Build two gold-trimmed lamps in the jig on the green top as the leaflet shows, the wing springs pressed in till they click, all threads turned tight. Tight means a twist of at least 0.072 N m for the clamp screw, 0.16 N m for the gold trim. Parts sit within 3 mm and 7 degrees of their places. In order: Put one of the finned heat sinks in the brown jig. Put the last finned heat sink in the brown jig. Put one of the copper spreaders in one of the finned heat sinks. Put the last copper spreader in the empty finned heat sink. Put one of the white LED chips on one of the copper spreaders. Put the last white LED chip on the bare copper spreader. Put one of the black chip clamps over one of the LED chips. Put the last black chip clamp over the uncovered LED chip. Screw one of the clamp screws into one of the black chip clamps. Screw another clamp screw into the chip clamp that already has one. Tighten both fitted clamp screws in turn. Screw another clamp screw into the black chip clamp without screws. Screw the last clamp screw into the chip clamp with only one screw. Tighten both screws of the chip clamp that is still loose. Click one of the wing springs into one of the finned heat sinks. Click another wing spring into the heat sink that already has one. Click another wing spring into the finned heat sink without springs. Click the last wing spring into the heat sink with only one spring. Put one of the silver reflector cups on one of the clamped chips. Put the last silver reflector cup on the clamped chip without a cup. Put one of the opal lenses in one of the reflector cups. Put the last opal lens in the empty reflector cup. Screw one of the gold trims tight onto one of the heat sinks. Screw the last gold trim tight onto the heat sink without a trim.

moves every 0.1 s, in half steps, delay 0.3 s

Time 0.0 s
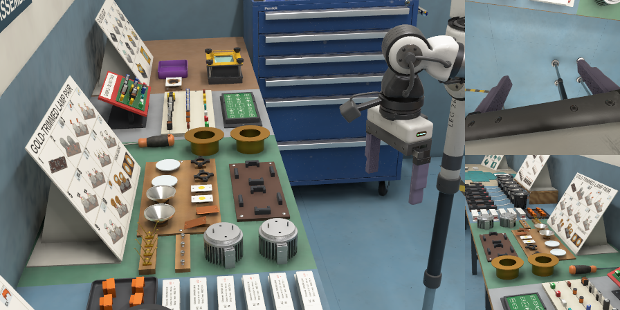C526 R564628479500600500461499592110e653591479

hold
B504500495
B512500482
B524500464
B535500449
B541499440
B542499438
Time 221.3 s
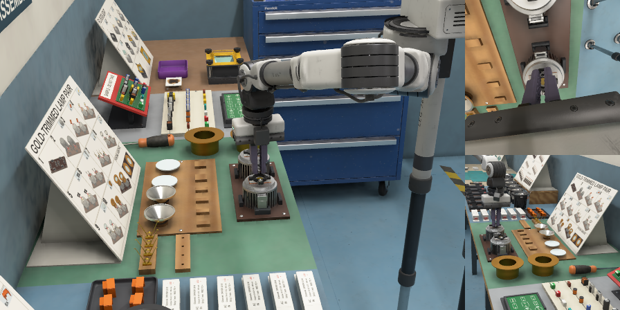C526 R511667571501600501598499518008e555581496

R500500500500508500500
R500500500500550500500
R500500500500596500500
R500500500501618502500e500526491
R500500500501622502500
R500500500501622502500
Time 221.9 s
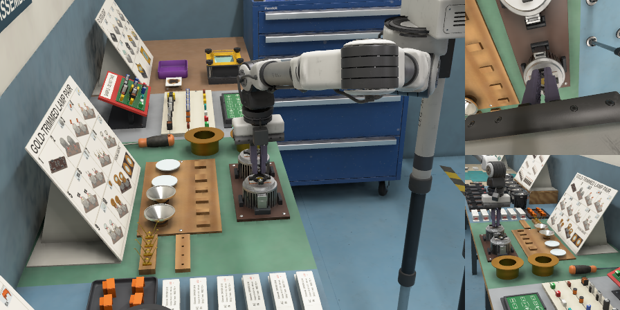C526 R511667571501600501598499483008e555583495

R500500500501622502500
R500500500501624502500
R500500500502624499500
R500500500502622499500e500520496
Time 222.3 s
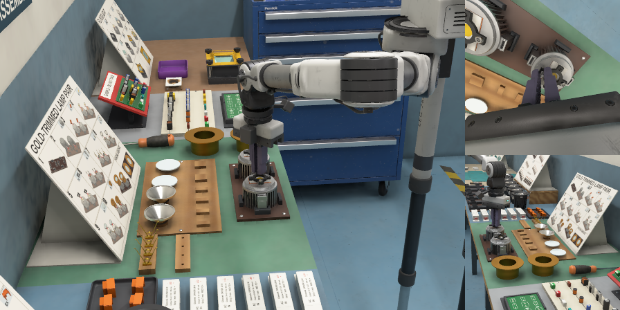C526 R511667571500600501558500419008e555587494

R500500500501622502500
R500500500501624502500
R500500500500624500500
R500500500502622499500e500520496
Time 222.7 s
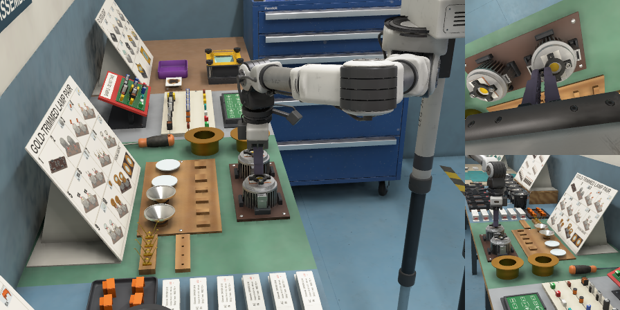C526 R511667571500600501462501408008e555591493

R499500498502622499500
R500500500502622499500
R500500500501622502500
R500500500501624502500
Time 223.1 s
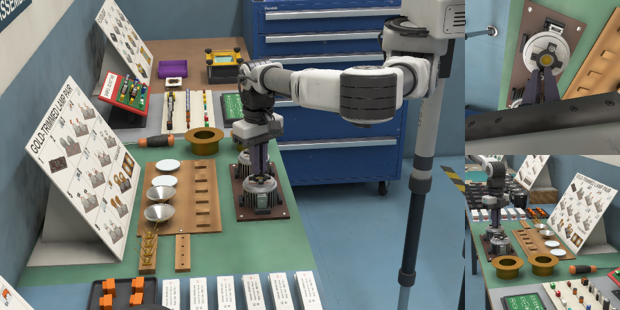C526 R511667571501600501408501462008e555594492

R500500500500624500500
R499500498500622500500e499518498
R499500498500622500500
R500500500500624500500
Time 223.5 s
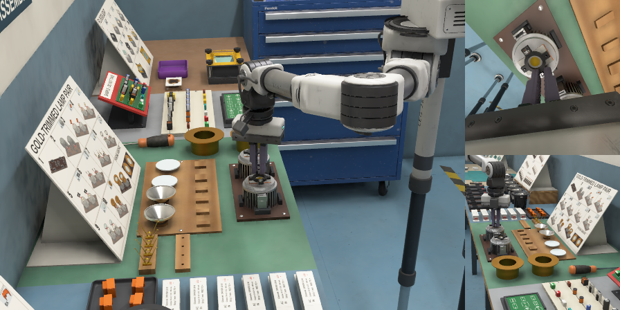C526 R511667571500600501412500548008e555596492

R500500500500624500500
R500500500501622502500
R500500500501622502500
R500500500501622502500
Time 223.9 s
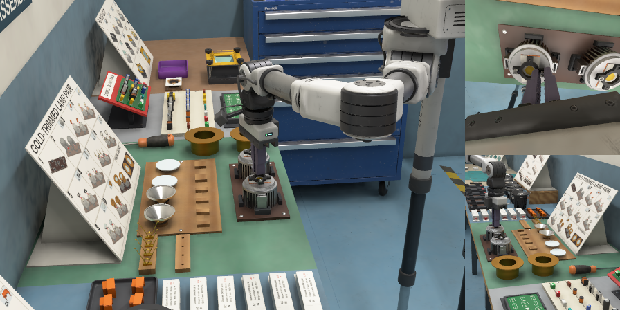C526 R512667571501600501483499599008e555599492

R500500500500616500510
R500500500500574500506
R500500500500528500500
hold
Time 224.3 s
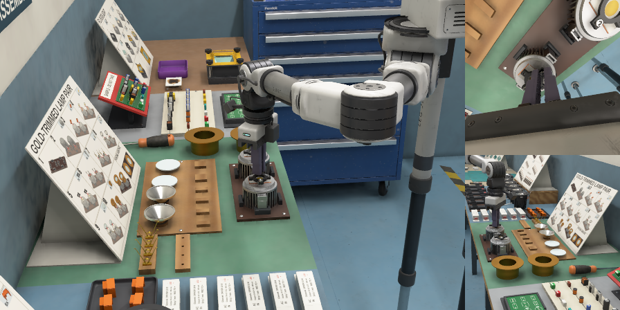C526 R512667571501600501573499568008e555600491

hold
hold
hold
hold
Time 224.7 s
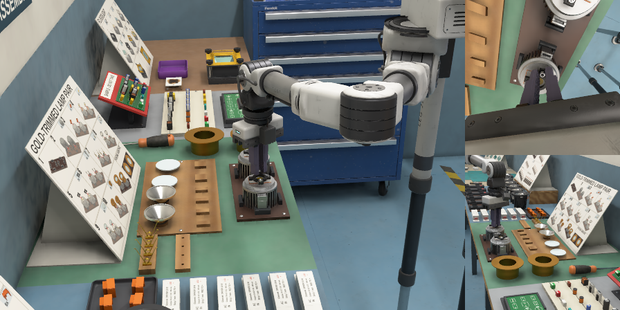C526 R511667571501600501581499559014e555600492

R500500500500454500500e500506500
R500500500500408500500
R500500500500388500500
R500500500499386498500
R500500500499386498500
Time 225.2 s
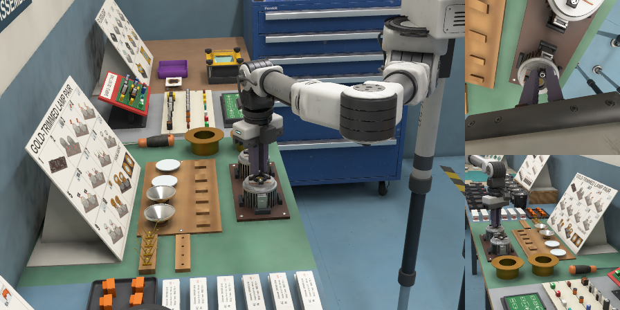C526 R511667571501600501566499575014e555601491

R500500500499386498500
R500500500500386500500
R498500501498386501500
R500500500499386498500
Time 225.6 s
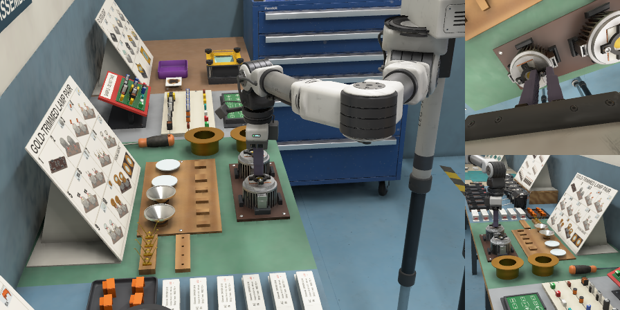C526 R512667571501600501479499598014e555598492

R500500500499386498500
R500500500500386500500e501496502
R498500501500386500500
R500500500500386500500
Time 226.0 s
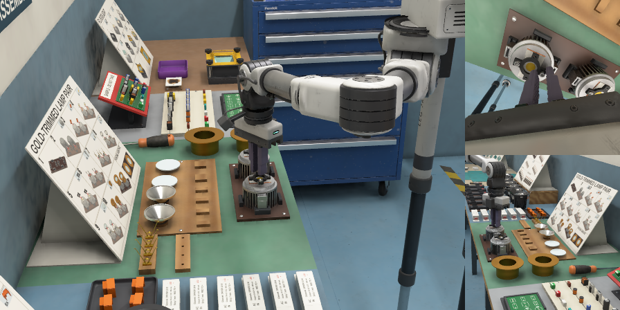C526 R511667571501600501419500559014e555596492

R500500500499386498500
R500500500499386498500
R500500500500386500500
R500500500498386501500
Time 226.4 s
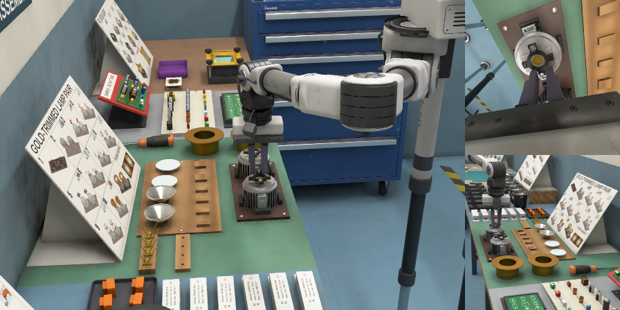C526 R511667571501600501405501470014e555594492

R500500500497386499500e498492501
R500500500499386498500
R500500500500386500500
R500500500500386500500
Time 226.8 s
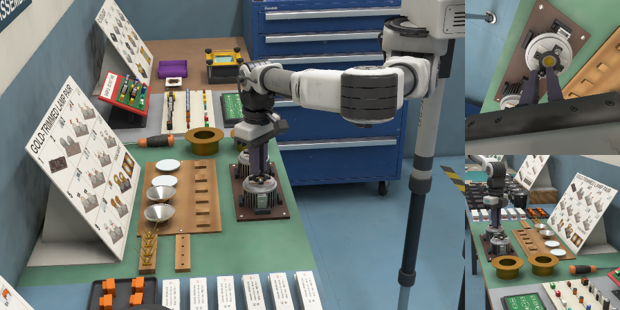C526 R511667571500600501449501414014e554591493

R500500500500386500500
R500500500499386498500
R500500500499386498500
R500500500497386499500
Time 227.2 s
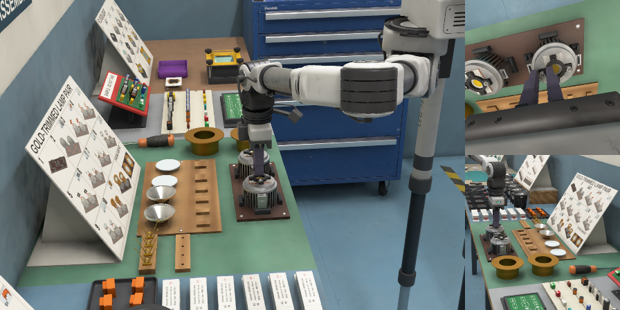C526 R511667571501600501529501404014e555589494

R500500500497386499500e498486505
R500500500500386500500
R500500500500394500486
R500500500500432500500
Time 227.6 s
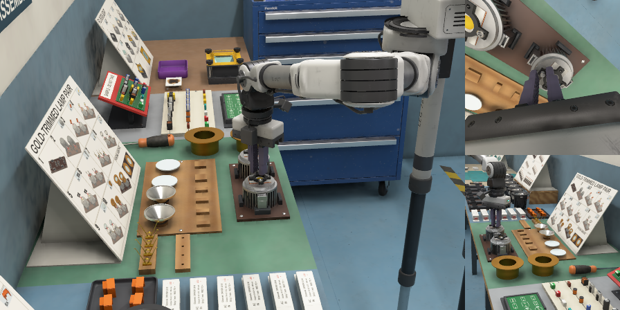C526 R511667571501600501594499467014e554585495

R500500500500474500500
hold
hold
hold
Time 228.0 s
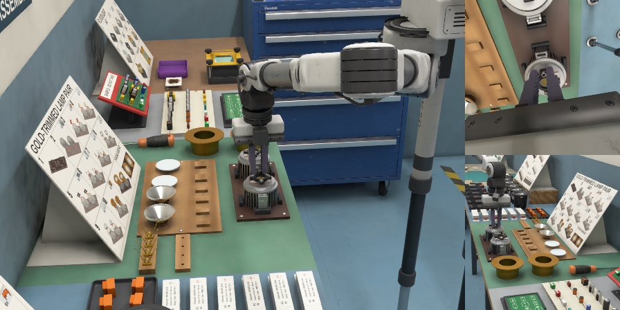C526 R511667571500600501598500518014e555583495

hold
hold
R500500500500508500500
R500500500500550500500
R500500500500594500500
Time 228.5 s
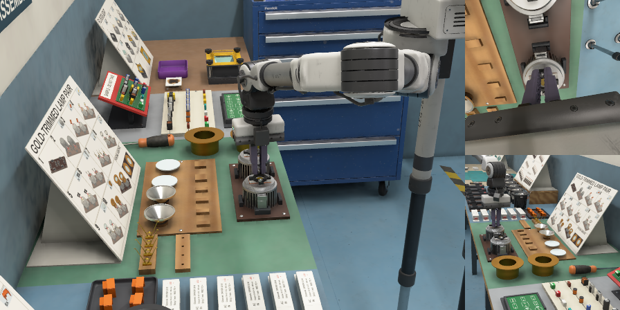C526 R511667571500600501598499517008e555583495

R498500501500618500500
R498500501501622502500
R500500500501622502500e502524490
R500500500501622502500
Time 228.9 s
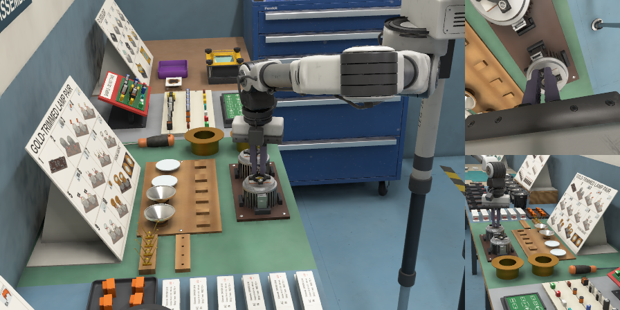C526 R511667571501600501592500462008e555585495

R498500501502624499500
R498500501502624499500
R498500501503624501500
R500500500501622502500
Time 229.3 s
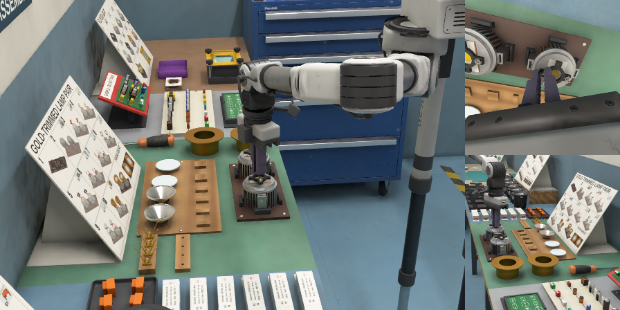C526 R511667571501600501528500404008e554589494

R500500500501622502500
R498500501503624501500
R498500501503624501500e502522495
R498500501503622501500
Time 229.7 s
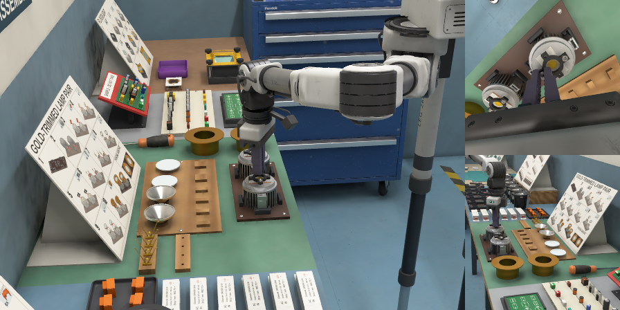C526 R511667571500600500434501425008e554592493

R498500501501622502500
R500502500501624502500
R500502500501624502500
R498500501500624500500
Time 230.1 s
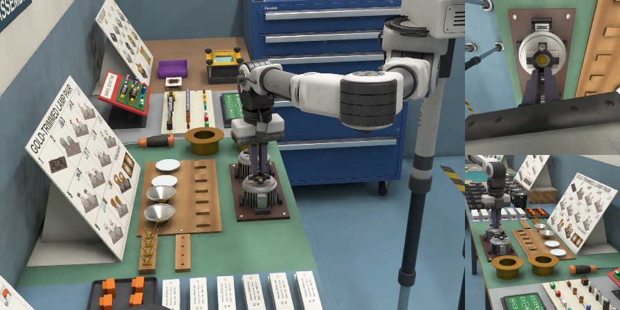C526 R511667571501600501400501494008e555595492

R498500501500622500500e500516496
R498500501501622502500
R500502500503624501500
R500502500502624499500
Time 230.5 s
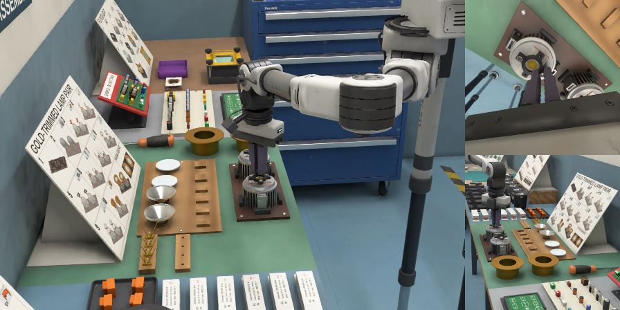C526 R511667571501600501433500574008e554597492

R500502500500624500500
R498502501501624502500
R498502501503624501500
R497502499502614499510e501514497
